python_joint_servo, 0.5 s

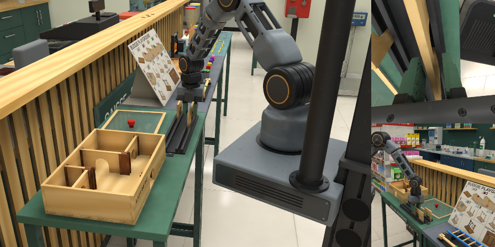R joints 21 41 104 0 35 44, 486 -166 63, 0 0 -100, -91 -41 0, 26. Torso joints 529. Base. Camera -223 924 600, 51 -76 -41, -83 -56 1
arm.servo_j([0.372, 0.720, 1.806, 0.005, 0.616, 0.773])
arm.gripper.move(0.026)
torso.move(0.529)
base.move(0.000, 0.000, 0.000)

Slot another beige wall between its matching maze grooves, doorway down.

arm.gripper.move(0.000)
